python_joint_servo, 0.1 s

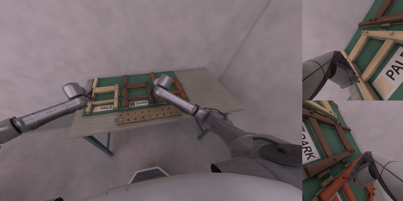R joints 35 29 -41 100 11 -78 26, 700 -180 64, 15 -29 -95, 94 35 4, 0, tips 17 41 134, 17 60 135, 7 49 68, -11 47 60. L joints 44 60 -64 101 26 -61 50, 701 356 65, 8 31 -95, -98 18 -2, 0, tips 17 -40 134, 17 -59 136, 7 -48 68, -11 -47 60. Torso joints 756. Base. Camera 132 -12 638, 63 -11 -77, -17 -98 0
right.servo_j([0.606, 0.508, -0.722, 1.748, 0.192, -1.354, 0.460])
right.gripper.move(0.000)
right.move_thumb(0.017, 0.041, 0.134)
right.move_index(0.017, 0.060, 0.135)
right.move_middle(0.007, 0.049, 0.068)
right.move_ring(-0.011, 0.047, 0.060)
left.servo_j([0.776, 1.046, -1.112, 1.770, 0.446, -1.058, 0.876])
left.gripper.move(0.000)
left.move_thumb(0.017, -0.040, 0.134)
left.move_index(0.017, -0.059, 0.136)
left.move_middle(0.007, -0.048, 0.068)
left.move_ring(-0.011, -0.047, 0.060)
torso.move(0.756)
base.move(0.000, 0.000, 0.000)

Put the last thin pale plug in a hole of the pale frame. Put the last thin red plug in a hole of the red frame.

right.servo_j([0.593, 0.503, -0.728, 1.746, 0.169, -1.334, 0.470])
right.move_thumb(0.018, 0.049, 0.132)
right.move_index(0.019, 0.053, 0.133)
right.move_middle(0.007, 0.048, 0.069)
right.move_ring(-0.011, 0.046, 0.061)
left.servo_j([0.747, 1.066, -1.101, 1.762, 0.427, -1.014, 0.876])
left.move_thumb(0.018, -0.049, 0.132)
left.move_index(0.019, -0.050, 0.133)
left.move_ring(-0.011, -0.046, 0.060)
